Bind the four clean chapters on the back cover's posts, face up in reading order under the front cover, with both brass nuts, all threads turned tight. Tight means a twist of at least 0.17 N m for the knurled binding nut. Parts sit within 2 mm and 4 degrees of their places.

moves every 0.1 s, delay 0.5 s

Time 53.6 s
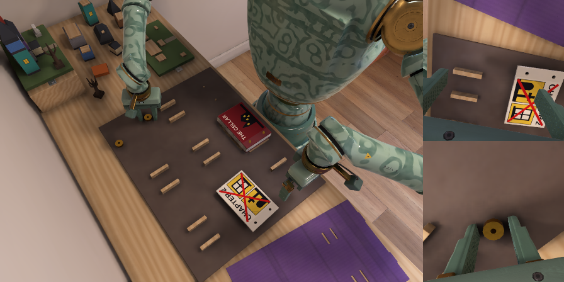C560 R444703391500600500400500494038e446630461 L553675321500600500418500442110e622632308

hold
R501490500
R502480500
R506471499
R514468497500498499500
R526476495500490499500
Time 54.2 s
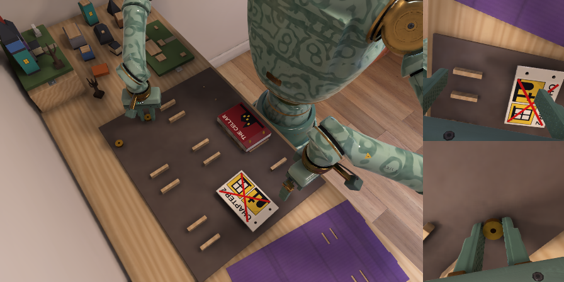C560 R444703391500600500400500494024e446630462 L553675321500600500418500442110e622632308

R537489493500483500500
R545497491500480500500
R548499490500479500500
R550500490501480500500
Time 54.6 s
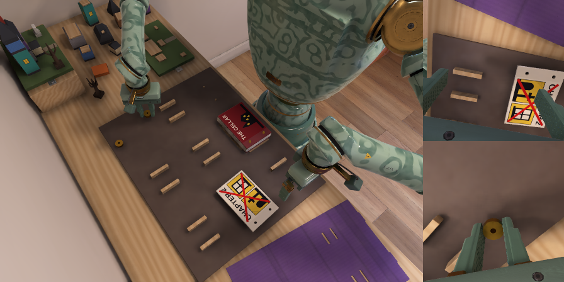C560 R445696391500600500400500494024e445626462 L553675321500600500418500442110e622632308

R550500491501481499500
R550500490500480499500
R550500490500480499500
R550500491500480500500
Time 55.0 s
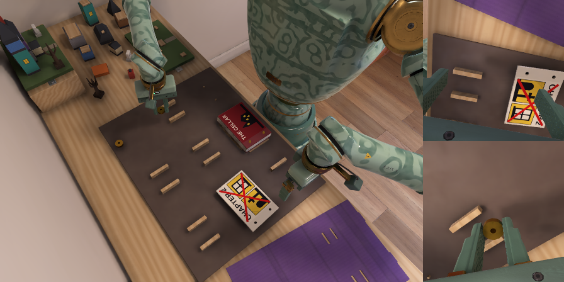C560 R459689388500600499404500473024e445624459 L553675321500600500418500442110e622632308

R550499490500481500500
R550499490500481500500
R550499490500480499500
R549500491500480499500
